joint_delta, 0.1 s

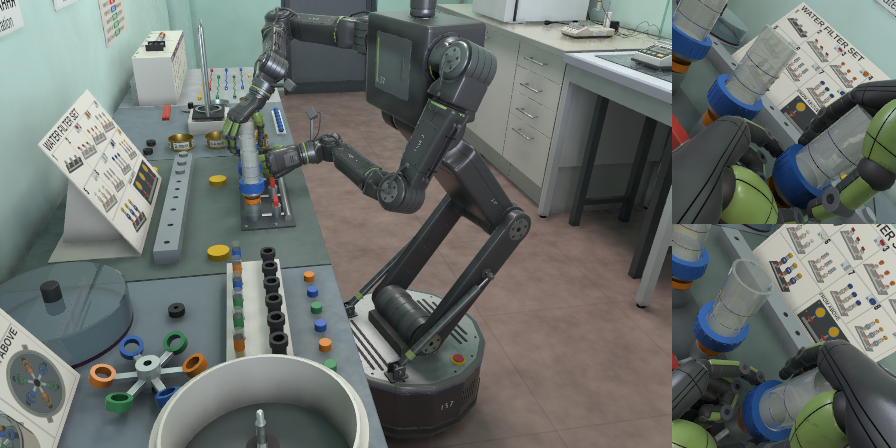R joints 93 62 -108 130 46 -59 68, 429 -192 892, 1 0 -100, 97 25 1, 68, tips 15 6 124, 21 88 125, 4 88 126, -12 88 122, -27 90 109. L joints 24 -2 -79 94 -52 -71 159, 424 -184 858, 61 -76 -22, -78 -63 1, 28, tips 16 -17 124, 19 -76 126, 6 -44 63, -10 -41 57, -22 -41 52. Torso joints 390. Base. Camera 822 1194 1409, -38 -80 -47, -90 43 1

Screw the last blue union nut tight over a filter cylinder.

R500499500499501500500499t500500500i500500500m500500500r500500500l500501500 L500501499501497499499485t505465490i501534489m500499499r500500500l500499499 B500500500
